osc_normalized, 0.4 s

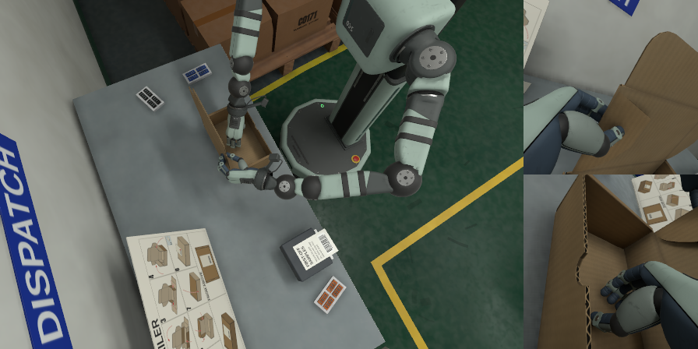R 545 42 15, 0 0 -100, 62 78 0, 22, tips 13 22 105, 18 57 106, 3 57 106, -10 56 102. L 621 136 163, 6 -97 -23, -100 -6 -1, 1, tips 13 -37 101, 17 -50 104, 4 -51 104, -11 -51 102. Base. Camera 691 458 977, -16 -26 -95, -89 45 3

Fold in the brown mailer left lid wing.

[0.000, 0.000, 0.000, 0.000, 0.000, 0.000, 0.28, -0.006, 0.006, 0.001, 0.000, 0.000, 0.000, 0.000, 0.000, 0.000, 0.000, 0.000, 0.000, -0.007, 0.016, 0.012, 0.000, 0.000, 0.000, 0.97, -0.004, 0.090, 0.043, 0.007, -0.072, 0.027, 0.005, -0.041, 0.017, 0.001, -0.035, 0.013, 0.000, 0.000, 0.000]
